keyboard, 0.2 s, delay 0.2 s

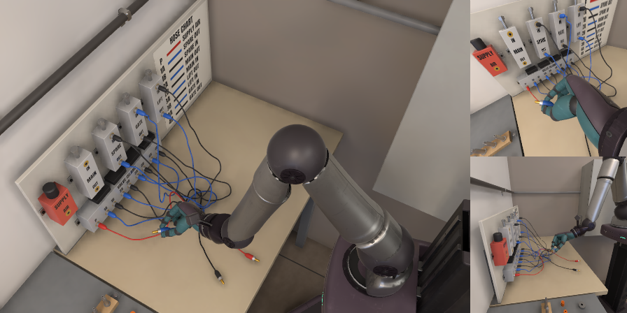R -184 1097 578, -74 65 -17, -23 0 97, 1, tips 15 35 125, 16 58 126, 7 45 63, -10 43 56, -22 41 51. Base. Camera 1280, 0 80 59, 100 0 0

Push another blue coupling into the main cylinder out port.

> a20 r4 w12 e8 l2 x1
